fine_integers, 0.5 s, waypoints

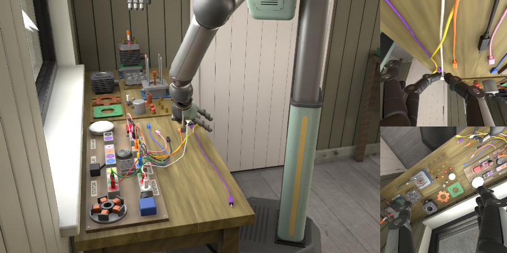R 547 40 454, 0 0 -100, 0 100 0, 126, tips 0 -75 145, 23 74 147, 0 74 147, -23 74 147. L 315 259 57, 9 -62 -78, 99 11 2, 5, tips 0 10 143, 23 -88 140, 0 -13 146, -23 -86 141. Base. Camera -33 1587 686, 22 -88 -43, -97 -24 -1
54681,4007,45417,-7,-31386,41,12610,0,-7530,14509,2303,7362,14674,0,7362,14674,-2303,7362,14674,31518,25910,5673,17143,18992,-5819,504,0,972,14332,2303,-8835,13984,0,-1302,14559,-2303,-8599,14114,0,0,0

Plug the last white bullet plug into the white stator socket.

54590,3952,45443,-11,-31399,22,12610,0,-7528,14510,2303,7361,14675,0,7361,14675,-2303,7361,14675,34802,33870,13358,19326,21322,-3080,0,0,-962,13283,2303,-7983,14443,0,1939,12739,-2303,-7908,14463,-7,0,-1
